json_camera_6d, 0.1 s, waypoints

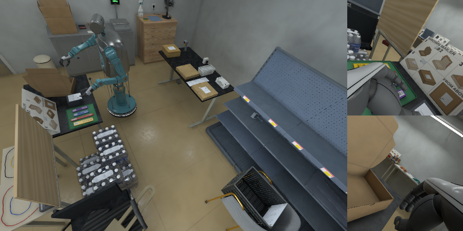R -1324 -611 1718, -40 79 46, -61 15 -78, 20, tips 16 33 122, 20 64 123, 4 71 124. L -990 -235 1507, -97 21 14, -12 -88 47, 32, tips 15 -15 125, 15 -79 125, 6 -43 75. Base. Camera 2104, 16 -60 -78
{"right": {"position": [-1.324, -0.611, 1.718], "rotation": [0.680, 0.597, -0.425, -0.612, 0.145, -0.777], "gripper": 0.020, "thumb": [0.016, 0.033, 0.122], "index": [0.020, 0.064, 0.123], "middle": [0.004, 0.071, 0.124]}, "left": {"position": [-0.990, -0.235, 1.507], "rotation": [-0.224, -0.436, -0.872, -0.118, -0.876, 0.468], "gripper": 0.032, "thumb": [0.015, -0.015, 0.125], "index": [0.015, -0.079, 0.125], "middle": [0.006, -0.043, 0.075]}, "base": [0.000, 0.000, 0.000]}

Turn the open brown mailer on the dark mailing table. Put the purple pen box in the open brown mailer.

{"right": {"position": [-1.326, -0.559, 1.710], "rotation": [0.818, 0.575, 0.002, -0.325, 0.466, -0.823], "gripper": 0.040, "thumb": [0.015, 0.020, 0.124], "index": [0.021, 0.074, 0.126], "middle": [0.004, 0.074, 0.125]}, "left": {"position": [-0.981, -0.179, 1.491], "rotation": [-0.319, -0.361, -0.876, -0.281, -0.847, 0.451], "gripper": 0.032, "thumb": [0.015, -0.014, 0.125], "index": [0.015, -0.079, 0.126], "middle": [0.006, -0.044, 0.074]}, "base": [0.000, 0.000, 0.000]}
